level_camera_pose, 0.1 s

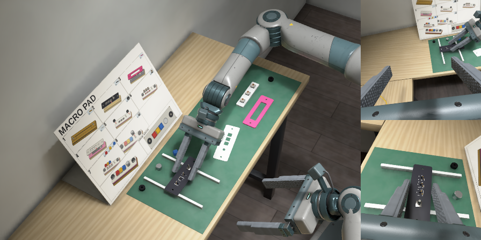R -47 1390 958, -41 64 -65, -84 0 54, 47. L 131 1103 666, -72 58 37, 50 7 86, 128. Base. Camera 1423, -3 76 64, 100 4 0
R488847490459564435416500554047 L533776417428558537550507586128 B500500500

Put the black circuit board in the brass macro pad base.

R489838491458564435416500554042
